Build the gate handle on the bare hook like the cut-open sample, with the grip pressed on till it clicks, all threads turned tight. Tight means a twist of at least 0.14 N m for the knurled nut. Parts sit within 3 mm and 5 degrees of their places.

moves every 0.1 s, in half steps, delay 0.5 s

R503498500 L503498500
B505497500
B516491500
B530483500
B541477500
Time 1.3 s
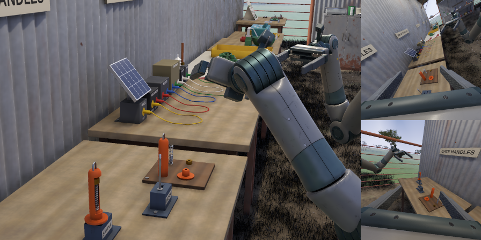C517 R590571649430521431430500571128e665636691 L525559525484529594594534506128e589603443

B545475500
B540478500
B527485500
B512494500
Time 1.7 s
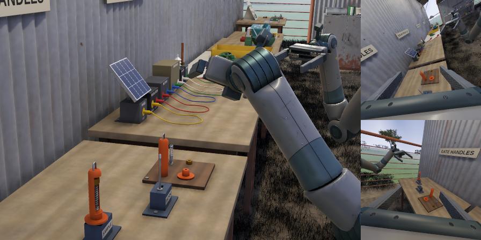C517 R588570651430521432430500571128e662636693 L523558527484529594594534506128e586603445

hold
hold
hold
hold
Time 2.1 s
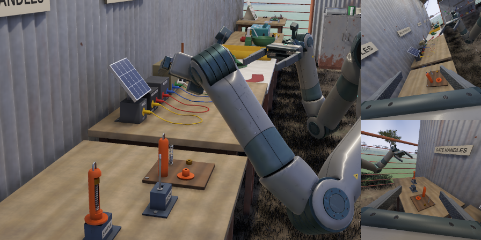C517 R569572666431521431430501571128e647636705 L505560542484530594594533505128e571603457

hold
hold
hold
hold
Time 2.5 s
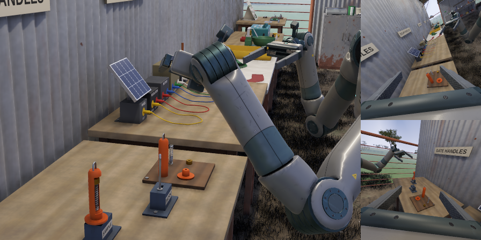C517 R571570665430521431430500571128e645636707 L506558541484529594594534506128e569603459

hold
hold
hold
L504506508498496499460
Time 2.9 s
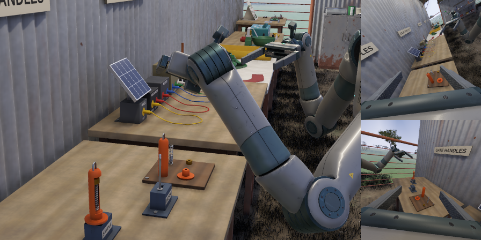C517 R570571666431521431430501571128e644636707 L505559542484529594594533505128e568603459

L508516516498492496460
L510536533496484492463
L512554550495476486500
L514572567493468482500
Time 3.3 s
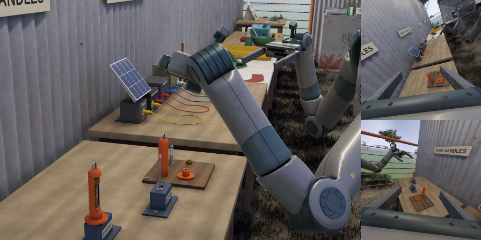C517 R570571666430521431430501571128e644636707 L505559542484529594594533506128e569603459

L517582576493462480500
L519588580493460480500e524546518
L519590580493458480500e514548531
L519592580493458480500e503552548
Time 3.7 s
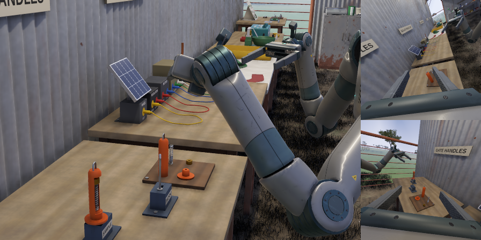C517 R570571666430521431430501571128e644636707 L506564546478532592595530512070e571605458

L519592580491458478500e495554562
L519592580491458478500e487558579
L520590579491458478500e484560596
L520590579493458480500e484564609
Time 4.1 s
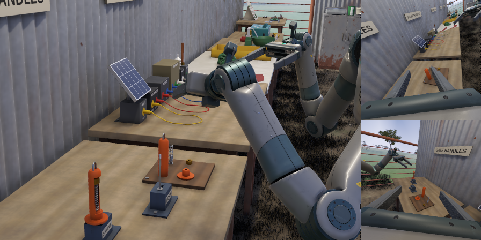C517 R570571666430521431430501571128e644636707 L508576557465538585593521529070e575610459

L522590577493458480500e487564621
L522590577491458478500e490564631
L523590575491458478500
L523592575491458478500
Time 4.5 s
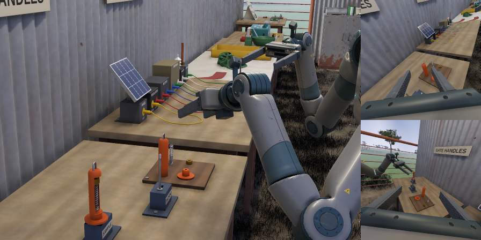C517 R570571666430521431430501571128e644636707 L511592570451547574586512549070e575619468

L523592575491460478500e503540624
L512592570492466481500e482508572
L501588561493474487500e445458506
L490574540496482492500e437440467
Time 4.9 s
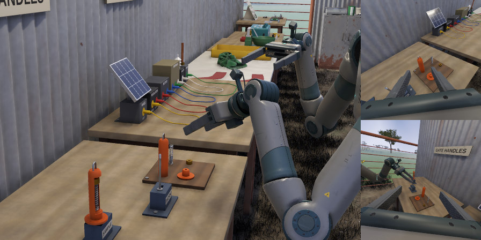C517 R570571666430521431430501571128e644636707 L514607583442556559573505568070e573630486

L487554520e449446458
L491532505e472468471
Le488484483
hold
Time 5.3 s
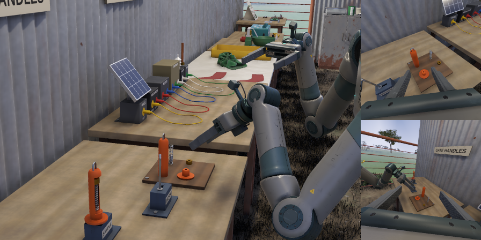C517 R570571666430521431430501571128e644636707 L517622596438566543557501582070e573637506

hold
hold
hold
hold
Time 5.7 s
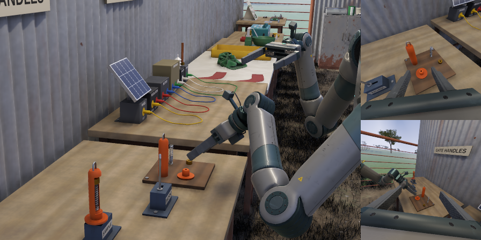C517 R570571666430521431430501571128e644636707 L515632600437568538552500585070e565628501

L502496497
hold
hold
hold
L502498497
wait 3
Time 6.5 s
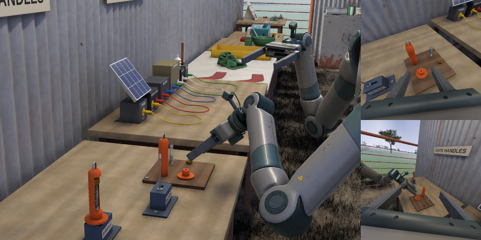C517 R570571666430521431430501571128e644636707 L515632600438568538552500585070e565628501

hold
L496508502500500500473e495494496
L488522506e487484487
L475546513e470462474
L465566519e454438465
L463570519e443424466
L468564516e442420473
L475550509e449430484
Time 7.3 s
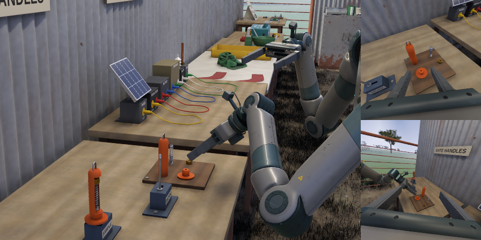C517 R570571666430521431430501571128e644636707 L515632600438568538552500585052e565628501

L482536507e459440491
L489520501e474460495
hold
hold
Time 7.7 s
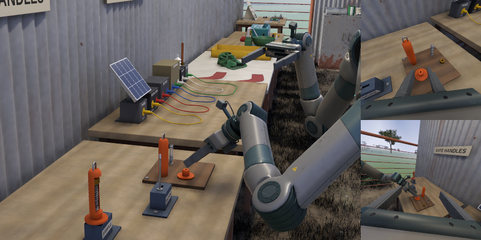C517 R570571666430521431430501571128e644636707 L510641603437568538552500585043e558620497

hold
hold
L501498498500500500476
hold
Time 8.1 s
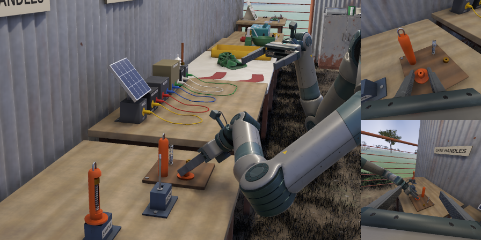C517 R570571666430521431430501571128e644636707 L506648605437568538552500585043e551610494

hold
L503498500500500500494
L503492500
L503480500
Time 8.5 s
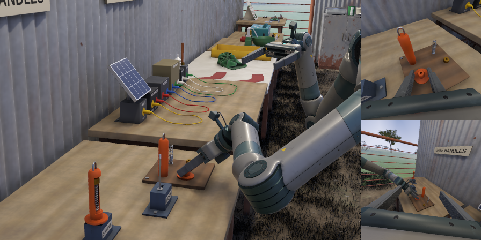C517 R570571666430521431430501571128e645636707 L506648605437568538552500585043e551609494

L499458492
L493432477500498500500
L484410455500496500500
L476398433500494500500e479434451
L469396416500492500500e485426438
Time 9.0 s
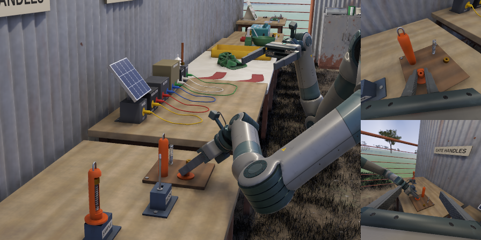C517 R570571666430521431430501571128e645636707 L506647605437568538552500585023e551609494

L463396406500490500500e491424430
L463400401500490500500e500426424
L461404397500490500500
L458412390500488500500
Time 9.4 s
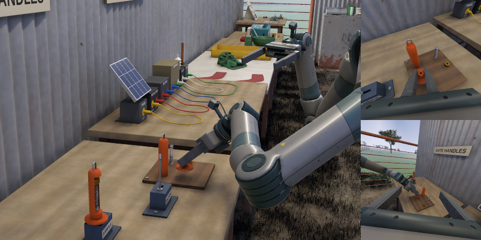C517 R570571666430521431430501571128e645636707 L504637601437568537551500586023e549605493

L457420386500488500500
L457430386500488500500
L457442389500488500500e533448424
L465454405500490500500e530456438
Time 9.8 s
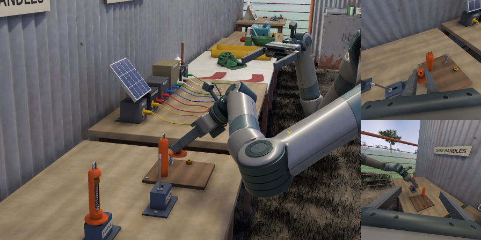C517 R570571666430521431430501571128e644636707 L497619584435568534546500589023e547590478

L474466429499492502500
L484478455
L493488477
L497494490500498500500
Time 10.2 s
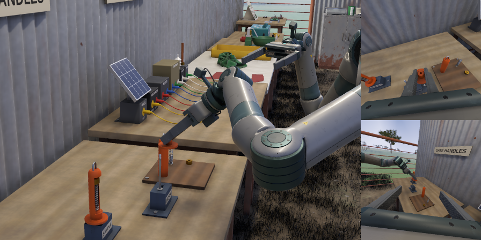C517 R570571666430521431430501571128e644636707 L491608568433568530541500591023e550583468

hold
hold
hold
hold
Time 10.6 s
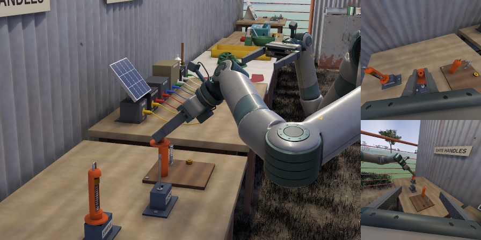C517 R570571666430521431430501571128e644636707 L486603557432568527537500593023e555577459

hold
L504500501
hold
hold
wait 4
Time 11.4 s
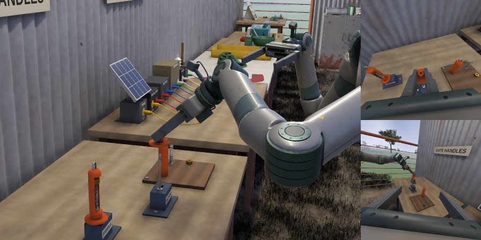C517 R570571666430521431430501571128e644636707 L486603556432568527537500593023e555576459

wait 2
L502508497
L504520495
L505530494
L504532495
L504532495
L502534497
L501544498
L503560500
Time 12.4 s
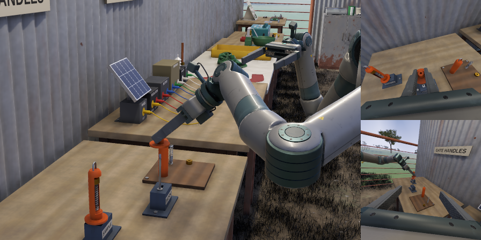C517 R570571666430521431430501571128e644636707 L486605556432568527537500593023e556577459

L503582500e518538496
L503598500e520544500
L503598500e520544500
L503588500e518542503
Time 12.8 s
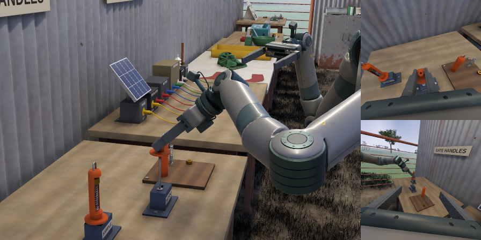C517 R570571666430521431430501571128e644636707 L486610555432568527537500593023e557580458

L503564500
L503542500
L503522500
hold
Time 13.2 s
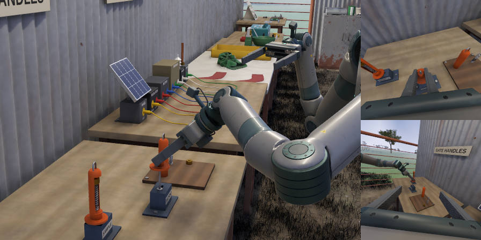C517 R570571666430521431430501571128e644636707 L486622555432568527537500593023e560586457

hold
hold
L503498500500500500525
hold
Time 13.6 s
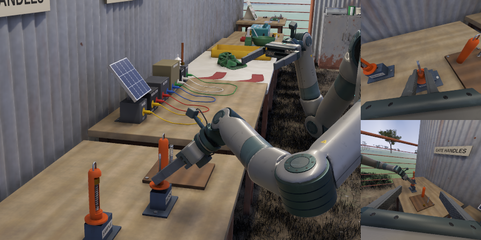C517 R570571666430521431430501571128e644636707 L486634555432568527537500593023e562591458

hold
hold
hold
L511492496
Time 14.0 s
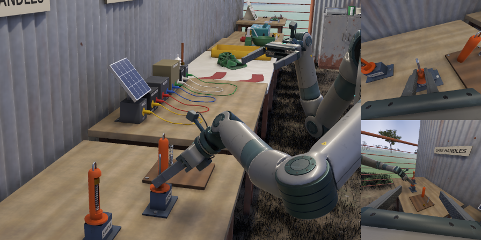C517 R570571666430521431430501571128e644636707 L487636555432568527537500593025e563592458

L522484491
L543470483
L562458485502500501503
L568456517502504501500
L559460558502508501500e474502530
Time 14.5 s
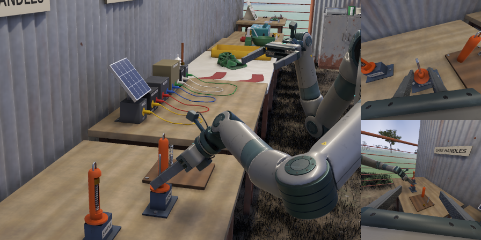C517 R570571666430521431430501571128e644636707 L487636555432568527537500593048e563592458

L540472602500512500500e446514567
L525482625500514500500
L519488636500516500500
L517490639500516503500
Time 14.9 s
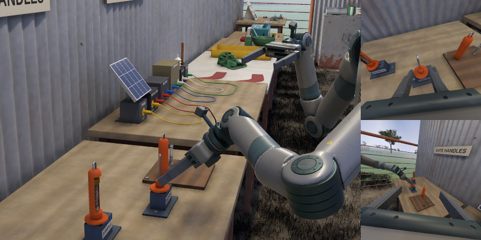C517 R570571666431521431430501571128e644636707 L494631553432568527537500593051e565591455

L517488639500516503500e442524615
L515490638500514503500e445520617
L515488638502514501500e450514618
L515490638502514501500e457512618
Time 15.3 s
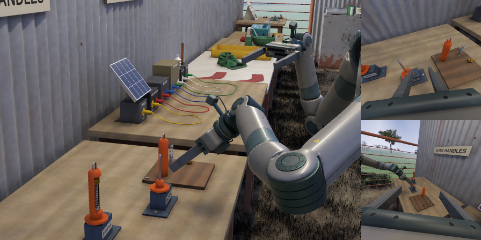C517 R570571666430521431430501571128e644636707 L500627569433568531543500590051e559592462

L515490638502516501500e464510619
L512494635502516501500e471508614
L503510621502512501500e480512601
L492526600502510501500
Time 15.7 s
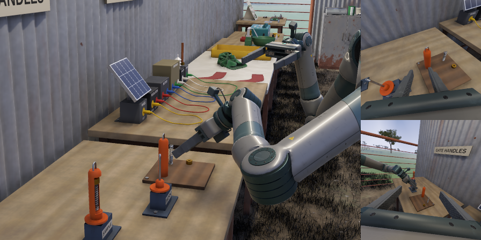C517 R570571666430521431430501571128e644636707 L502626591436567537550501586051e549597481

L484534566
L485532536
L490520513
hold
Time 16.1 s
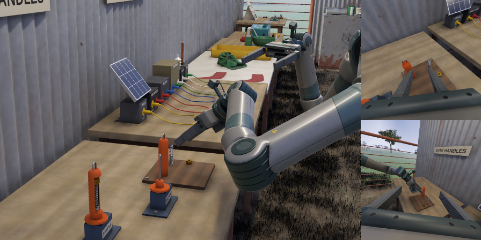C517 R570571666430521431430501571128e644636707 L504625614439567542557500582051e543599500

hold
hold
L501498498
hold
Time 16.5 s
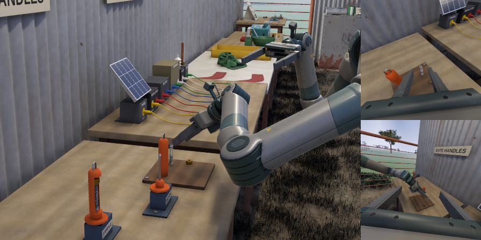C517 R570571666430521431430501571128e644636707 L501630625440566545560500580051e542601512

hold
hold
L501496498
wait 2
L497506500502500501482
L491520505
L479542514
L470558520500500500500
L467562523
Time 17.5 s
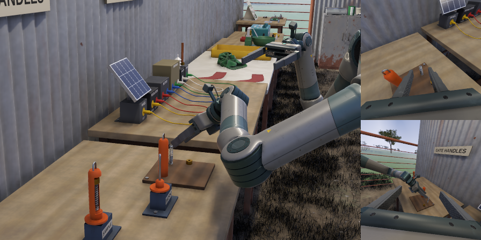C517 R570571666430521431430501571128e644636707 L501631626440566545560500580051e542602512

L471558518
L479544514e505512516
L485530509
L492516507
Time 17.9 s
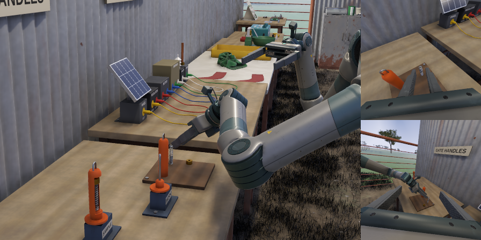C517 R570571666430521431430501571128e644636707 L500634627440566545560500580033e543603512

hold
hold
hold
hold
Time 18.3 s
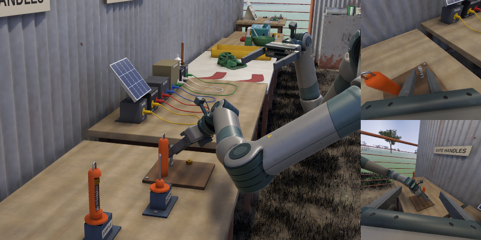C517 R570571666430521431430501571128e644636707 L495644630440566545560500580033e544607516

L501498496500500500477
hold
hold
L501498498
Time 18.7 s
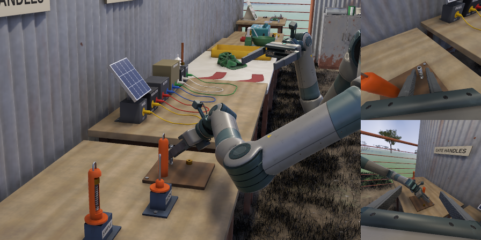C517 R570571666430521431430501571128e644636707 L493646631440566545560500580033e545607517

L501492498
L501480498500500500496
L501456498
L501428498
L505404486
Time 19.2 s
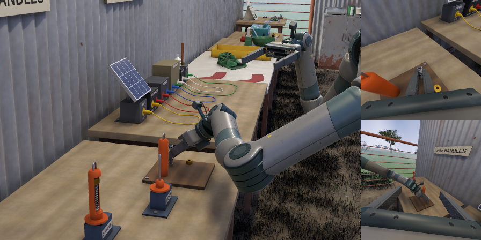C517 R570571666430521431430501571128e644636707 L493646631440566545560500580013e544607517

L511390466500498500500e474446478
L518386441500496500500e476442459
L524390420500494500500e481444443
L525398405500492500500e488448430
